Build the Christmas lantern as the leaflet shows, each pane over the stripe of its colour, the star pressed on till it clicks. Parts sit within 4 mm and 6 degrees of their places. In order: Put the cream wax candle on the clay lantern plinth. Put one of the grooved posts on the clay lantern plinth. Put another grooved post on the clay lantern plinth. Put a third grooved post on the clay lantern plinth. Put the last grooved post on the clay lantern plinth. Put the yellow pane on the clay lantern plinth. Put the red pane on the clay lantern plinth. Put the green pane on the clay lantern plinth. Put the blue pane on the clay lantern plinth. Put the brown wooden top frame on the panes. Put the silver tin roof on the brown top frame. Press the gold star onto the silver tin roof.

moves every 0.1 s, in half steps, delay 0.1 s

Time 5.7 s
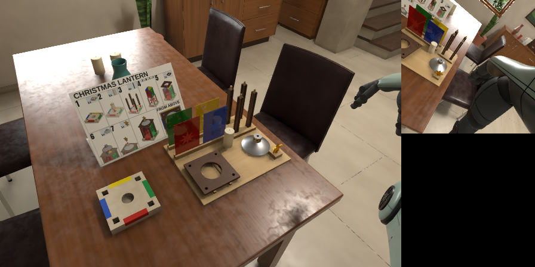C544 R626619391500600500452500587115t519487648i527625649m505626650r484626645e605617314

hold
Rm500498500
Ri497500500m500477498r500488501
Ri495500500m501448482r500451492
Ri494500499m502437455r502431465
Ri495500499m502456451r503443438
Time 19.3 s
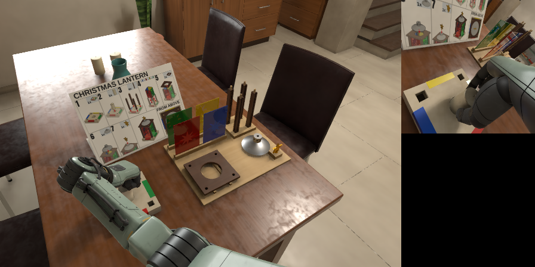C544 R439685371501600499552501586023t520527649i520584650m508554575r486552568e493619289

R500464500t500492500i500509500m500499506r500498505
R496436497i499508500m500498509r500499506
R490412494500498500500t499504500i499498500m500499512r501497510
R468406480500492500500i500491500
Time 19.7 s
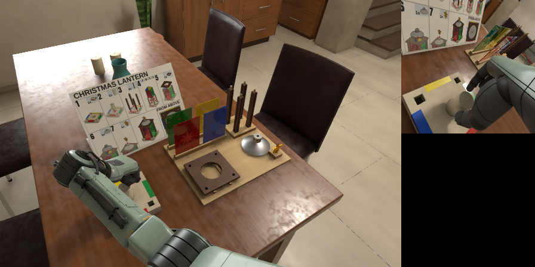C544 R439677371500600499552501586033t520520649i520592650m508552581r486550572e493619289

R443414466500488500500t500507500i501489500
R422428456500484500500t500505500i500495500
R412442450499482498500t500504500i500497500
R409450447499480498500t500504500
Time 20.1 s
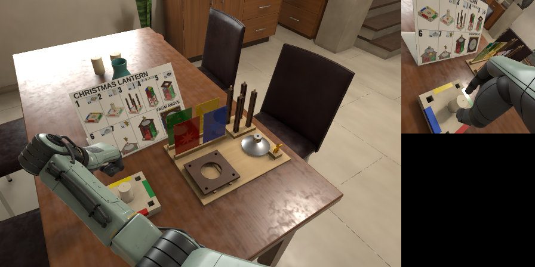C544 R427658364500600500544501590020t519528649i520582650m508552589r487548579e487616286

R406452446500480500500t500502499i500496499
R408452445501480502500t501508498i502490498m500500498r500500498
R409452447501480502500t500501500i500499500m500501500r500500501
R412456450498482501500t500506499i500496499m500500499r500500499
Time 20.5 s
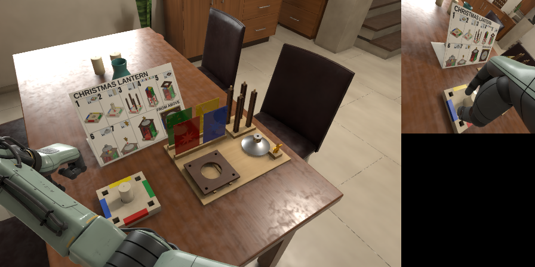C544 R407647352501600500530500595013t520533648i521578649m508552589r487548579e476607282

R421458454498484501500t499497501i499505501m500500502r500500501
R440468465501486502500
R462480477501490502500
R481490489
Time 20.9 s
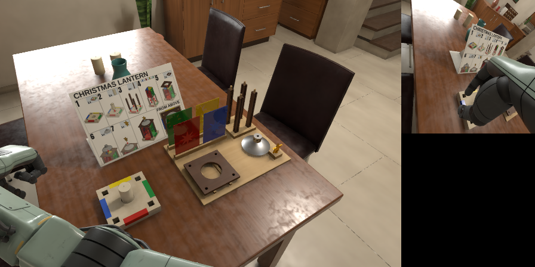C544 R390639342501600500518500598013t519533648i520579650m508552590r487548579e467596278

hold
hold
hold
hold
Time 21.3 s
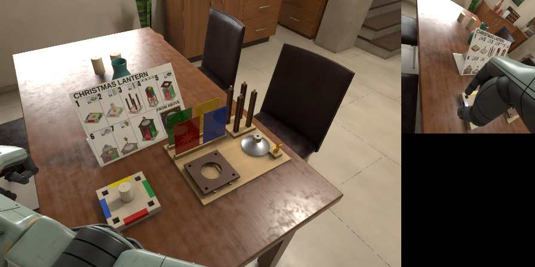C544 R388637341500600500516500599015t519532649i520580650m508552590r487548579e465594277

B501500498
B502500493
B505500485
B508500477
